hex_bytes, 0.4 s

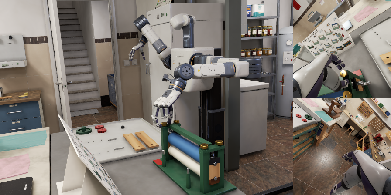R -82 121 2204, 0 100 0, -93 0 -36, 96, tips 15 -12 123, 21 106 124, 4 106 125, -13 107 122, -28 104 102. L 51 322 1028, 0 100 0, 83 0 56, 38, tips 14 -20 124, 23 -72 125, 6 -72 125, -10 -41 62, -22 -40 56. Base. Camera 501, -1 20 98, 100 6 0

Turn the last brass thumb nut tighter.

8008008008008008000008008008008008008008008008008008008008008008007E88296B37E680C872A0E8057EE80080D7FB7FF8008008008017FE8107F780180C800800800
